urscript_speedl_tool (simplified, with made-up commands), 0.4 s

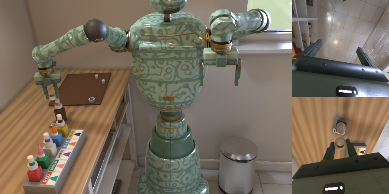R -491 692 1293, 0 100 0, 99 0 13, 35. L 226 506 982, 0 100 0, 99 0 -12, 110. Base. Camera 1746, -3 49 87, 100 6 0

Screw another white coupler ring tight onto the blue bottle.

right: speedl(in_tool([-0.239, 0.024, -0.024, -0.01, 0.00, -0.60]), a=5)
right: rq_move(187)
left: speedl(in_tool([0.000, 0.000, 0.000, 0.00, 0.00, 0.00]), a=5)
left: rq_move(0)
set_base([0.000, 0.000, 0.000])
